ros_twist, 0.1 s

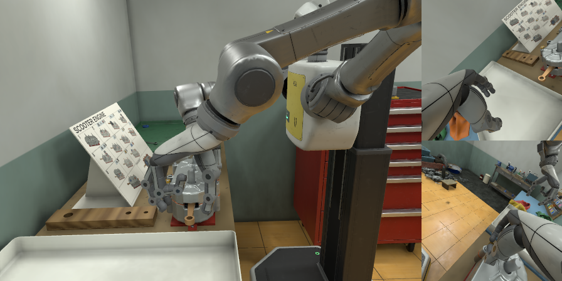R 409 284 916, -15 -1 -99, -24 97 3, 0, tips 18 39 122, 19 62 124, 7 48 70, -11 45 62. L 459 599 1002, 0 0 -100, -97 25 0, 58, tips 13 -14 134, 26 -88 135, 7 -88 135, -11 -44 71. Base. Camera 405 1033 1243, 2 -96 -30, -100 -1 -4

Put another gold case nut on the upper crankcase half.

right_twist: {linear: {x: 0.002, y: 0.000, z: -0.011}, angular: {x: 0.02, y: 0.31, z: 0.01}}
right_gripper: {position: 0.000}
right_thumb: {thumb_x: 0.000, thumb_y: 0.000, thumb_z: 0.000}
right_index: {index_x: 0.000, index_y: 0.000, index_z: 0.000}
right_middle: {middle_x: 0.000, middle_y: 0.000, middle_z: 0.000}
right_ring: {ring_x: 0.000, ring_y: 0.000, ring_z: 0.000}
left_twist: {linear: {x: 0.000, y: 0.000, z: 0.000}, angular: {x: 0.00, y: 0.00, z: 0.00}}
left_gripper: {position: 0.059}
left_thumb: {thumb_x: 0.000, thumb_y: 0.000, thumb_z: 0.000}
left_index: {index_x: 0.000, index_y: 0.000, index_z: 0.000}
left_middle: {middle_x: 0.000, middle_y: 0.000, middle_z: 0.000}
left_ring: {ring_x: 0.000, ring_y: 0.000, ring_z: 0.000}
cmd_vel: {linear: {x: 0.000, y: 0.000}, angular: {z: 0.00}}
